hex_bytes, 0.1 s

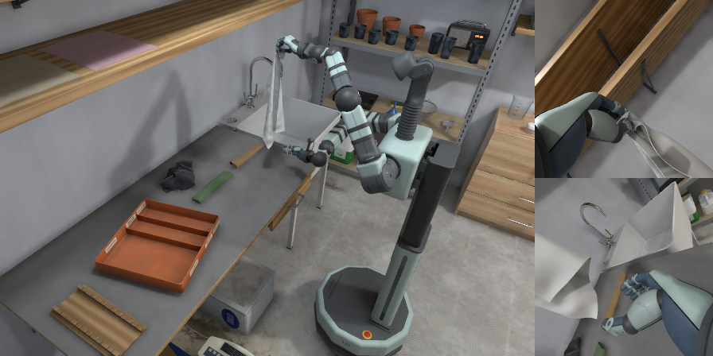R 118 1019 1520, -97 -1 23, 20 43 88, 54, tips 12 6 104, 18 73 105, 4 73 105, -10 73 102. L 74 559 1582, -60 63 49, 47 78 -42, 0, tips 14 -39 102, 19 -49 106, 4 -49 104, -10 -39 100. Base. Camera 2039, 2 62 78, 100 -3 0

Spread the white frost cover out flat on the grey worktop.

80080080080080080052F8008008008008008008008008008008008007F57FF802800800800FFF800800800800800800800800800800800800800800800
